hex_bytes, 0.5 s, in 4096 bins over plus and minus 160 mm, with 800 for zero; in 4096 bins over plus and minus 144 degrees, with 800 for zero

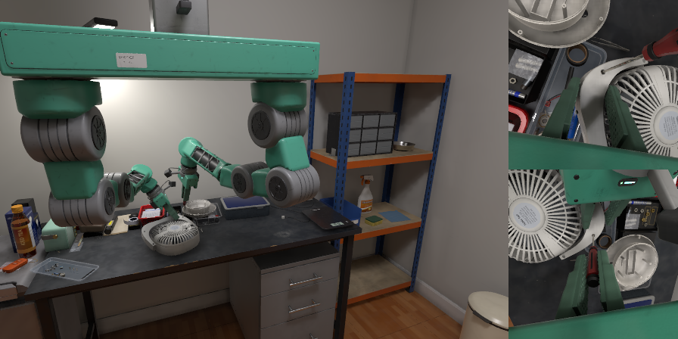R -299 463 1171, -21 96 18, -51 -26 82, 14. L -344 551 1186, 51 84 18, 40 -4 -92, 36. Base. Camera 623, 0 27 96, 100 0 0

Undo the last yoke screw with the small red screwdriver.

807800823804805762FFA800800800800800800AF5800800800
